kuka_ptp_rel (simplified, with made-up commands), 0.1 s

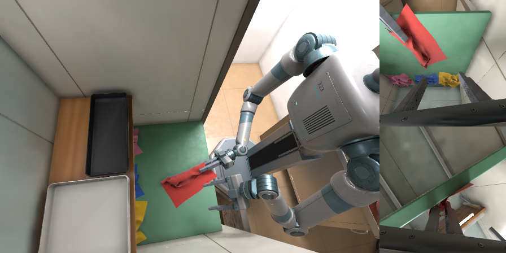R joints 5 11 -70 88 -85 -51 -40, 490 88 827, 95 31 -7, -20 75 63, 13. L joints 4 22 -17 144 6 -100 -144, 505 238 994, 67 0 -74, -10 99 -9, 85. Torso joints 847. Base. Camera 695 259 1850, -16 -38 -91, -98 13 12

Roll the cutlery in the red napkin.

R: PTP_REL {A1 0.00, A2 -0.25, A3 -0.15, A4 -0.11, A5 0.12, A6 -0.43, A7 -4.70}
R: GRIP(7.8)
